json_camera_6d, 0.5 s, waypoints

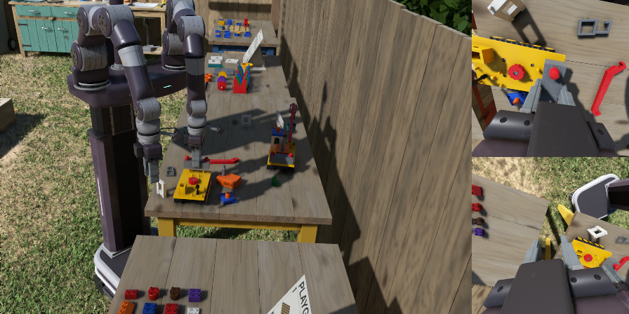R -266 57 1326, -4 88 47, -46 -43 77, 41. L -152 16 1635, -4 89 46, 6 -46 89, 35. Base. Camera 1677, 4 -89 -46
{"right": {"position": [-0.266, 0.057, 1.326], "rotation": [-0.885, 0.188, -0.426, -0.464, -0.433, 0.773], "gripper": 0.041}, "left": {"position": [-0.152, 0.016, 1.635], "rotation": [-0.997, -0.066, 0.038, 0.064, -0.456, 0.888], "gripper": 0.035}, "base": [0.000, 0.000, 0.000]}

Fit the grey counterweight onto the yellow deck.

{"right": {"position": [-0.266, 0.058, 1.326], "rotation": [-0.885, 0.186, -0.427, -0.464, -0.433, 0.773], "gripper": 0.041}, "left": {"position": [-0.153, 0.026, 1.644], "rotation": [-0.996, -0.070, 0.045, 0.072, -0.456, 0.887], "gripper": 0.000}, "base": [0.000, 0.000, 0.000]}
